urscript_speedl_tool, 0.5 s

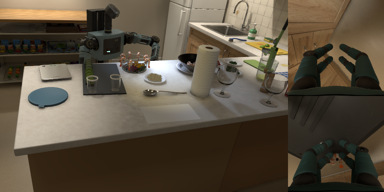R -256 1305 2071, 0 100 0, 100 0 -7, 14, tips 18 -15 132, 19 15 131, -19 15 131, -19 -15 131. L 275 986 2120, 49 81 -32, -66 58 47, 15, tips 19 16 131, 19 -15 131, -19 -16 131, -19 15 131. Base. Camera 1570, 4 47 88, 100 -9 0

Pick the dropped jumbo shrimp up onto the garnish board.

speedl(in_tool([-0.010, -0.005, -0.002, 0.00, 0.00, -0.06]), a=5) # right
rq_move(222) # right
set_thumb([0.000, 0.000, 0.000]) # right
set_index([0.000, 0.000, 0.000]) # right
set_middle([0.000, 0.000, 0.000]) # right
set_ring([0.000, 0.000, 0.000]) # right
speedl(in_tool([0.000, 0.000, 0.000, 0.00, 0.00, 0.00]), a=5) # left
rq_move(222) # left
set_thumb([0.000, 0.000, 0.000]) # left
set_index([0.000, 0.000, 0.000]) # left
set_middle([0.000, 0.000, 0.000]) # left
set_ring([0.000, 0.000, 0.000]) # left
set_base([0.000, 0.000, 0.000])
